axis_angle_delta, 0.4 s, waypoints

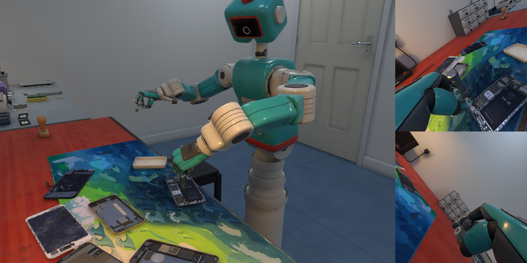R 409 -220 864, 67 3 -74, 74 4 67, 0, tips 14 29 53, 12 32 82, 4 29 49, -6 27 43, -15 25 40. L 478 227 834, -17 -46 -87, -94 34 0, 4, tips 10 -21 83, 10 -41 83, 4 -29 42, -6 -27 38, -14 -27 34. Camera 745 728 1108, -49 -81 -31, -85 52 -1

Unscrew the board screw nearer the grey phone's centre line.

right position: 0.0 -0.1 0.0; rotation: 0.11 -0.09 0.99 0.5; thumb: 0.0 0.0 0.0; index: 0.0 0.0 0.0; middle: 0.0 0.0 0.0; ring: 0.0 0.0 0.1; little: 0.0 0.0 0.0
left position: -0.3 -0.1 -0.2; rotation: -0.94 -0.34 -0.01 0.2; gripper: 0.0; thumb: 0.1 -1.1 -0.3; index: 0.1 1.0 -0.4; middle: 0.0 0.0 0.1; ring: 0.0 0.0 0.0; little: 0.0 0.0 0.0
